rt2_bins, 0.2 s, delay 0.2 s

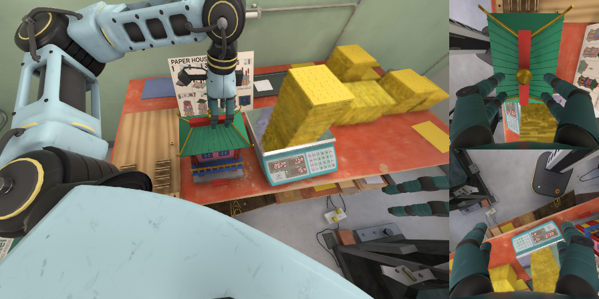R 302 -282 1196, 0 0 -100, -21 98 0, 112, tips 19 -66 131, 19 66 131, -19 66 131, -19 -66 131. L 377 172 1146, -7 6 -100, 82 57 -2, 59, tips 18 38 131, 19 -38 131, -19 -37 131, -19 37 131. Base. Head 25 60. Camera 113 28 1464, 45 21 -87, 43 -91 0

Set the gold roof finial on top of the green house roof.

0 128 128 128 128 128 128 0 128 128 128 128 128 128 128 128 128 128 128 128 128 133 144 128 128 128 117 128 128 128 128 128 128 128 128 128 128 128 128 128 128 128 128 128
